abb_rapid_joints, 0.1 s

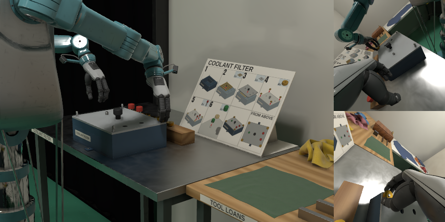R joints 68 -8 -79 31 49 -110 155, 499 -118 106, 0 0 -100, -44 -90 0, 19, tips 16 32 123, 24 63 125, 6 68 124. L joints 42 50 -50 92 90 -65 -57, 439 228 122, 0 0 -100, -16 99 0, 50, tips 15 -14 124, 22 -79 125, 4 -79 125. Torso joints 418. Base. Camera -445 -1349 511, 60 76 -24, 79 -62 0
T_ROB_R: MoveAbsJ [68.1,-8.4,-78.5,30.9,49.0,-110.4,155.2], vmax, fine, tool0;
T_ROB_R: g_MoveTo 19.0;
T_ROB_R: Set_thumb [15.9,31.7,123.5];
T_ROB_R: Set_index [23.7,63.1,124.8];
T_ROB_R: Set_middle [5.9,68.3,124.4];
T_ROB_L: MoveAbsJ [42.0,49.8,-50.4,91.5,90.1,-64.7,-57.0], vmax, fine, tool0;
T_ROB_L: g_MoveTo 49.7;
T_ROB_L: Set_thumb [14.7,-14.3,124.3];
T_ROB_L: Set_index [21.5,-79.1,125.3];
T_ROB_L: Set_middle [4.1,-78.9,125.2];
Set_torso [418.1];
Set_base [0.0,0.0,0.0];

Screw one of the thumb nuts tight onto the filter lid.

T_ROB_R: MoveAbsJ [68.0,-8.0,-78.4,31.8,49.2,-110.7,155.7], vmax, fine, tool0;
T_ROB_R: g_MoveTo 4.2;
T_ROB_R: Set_thumb [16.4,47.2,118.0];
T_ROB_R: Set_index [23.2,57.1,122.8];
T_ROB_R: Set_middle [5.9,59.2,121.4];
T_ROB_L: MoveAbsJ [42.0,49.9,-50.4,91.7,90.0,-64.7,-56.9], vmax, fine, tool0;
T_ROB_L: g_MoveTo 50.2;
T_ROB_L: Set_thumb [14.8,-14.5,124.3];
T_ROB_L: Set_index [21.6,-79.0,125.3];
T_ROB_L: Set_middle [3.9,-79.4,125.5];
